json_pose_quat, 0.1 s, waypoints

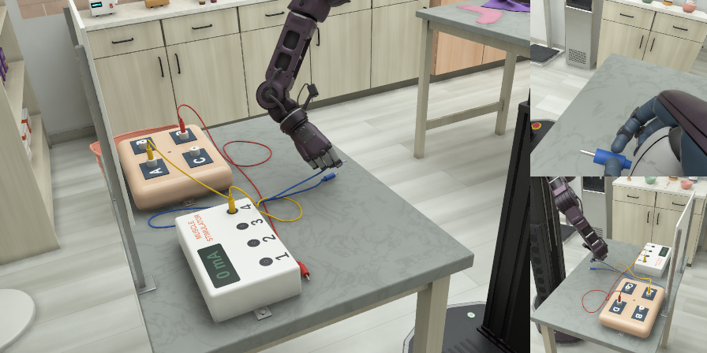R 335 -259 47, -49 11 -87, 18 98 2, 2, tips 15 27 91, 16 46 93, 5 37 54, -8 34 49, -18 34 44. Base. Camera 879 560 582, -36 -79 -49, -89 46 -9
{"arm": {"position": [0.335, -0.259, 0.047], "rotation": [0.257, -0.083, -0.962, -0.033], "gripper": 0.002, "thumb": [0.015, 0.027, 0.091], "index": [0.016, 0.046, 0.093], "middle": [0.005, 0.037, 0.054], "ring": [-0.008, 0.034, 0.049], "little": [-0.018, 0.034, 0.044]}, "base": [0.000, 0.000, 0.000]}

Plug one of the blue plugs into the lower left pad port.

{"arm": {"position": [0.334, -0.261, 0.051], "rotation": [0.258, -0.083, -0.962, -0.034], "gripper": 0.000, "thumb": [0.015, 0.034, 0.087], "index": [0.017, 0.037, 0.088], "middle": [0.005, 0.038, 0.053], "little": [-0.018, 0.035, 0.043]}}
